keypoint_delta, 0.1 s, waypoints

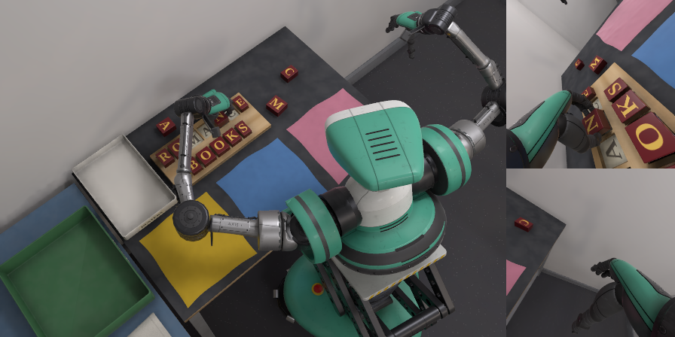R 406 1341 1078, 0 100 0, -47 0 88, 96, tips 15 -12 123, 21 106 124, 4 106 125, -13 107 122, -28 104 102. L -163 1472 900, -12 98 14, -76 0 -65, 39, tips 14 -20 124, 24 -74 125, 7 -74 125, -10 -43 56, -22 -41 51. Base. Camera 1520, -3 90 44, 100 4 0

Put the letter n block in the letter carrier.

R500500500 L500501500511501510489501491t503483496i498508499m500508498r500500500l500500500 B500500500
